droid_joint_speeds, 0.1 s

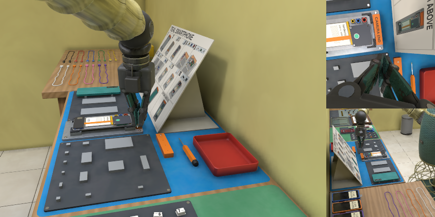R joints 127 28 56 103 -60 -65 -3, 731 -32 66, 5 10 -99, 89 -46 0, 3. Torso joints 419. Camera 603 -649 359, 28 88 -39, 96 -29 2

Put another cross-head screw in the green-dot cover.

[-0.24, 0.00, 0.35, -0.05, -0.02, -0.26, -1.68, 1.00, -0.005]
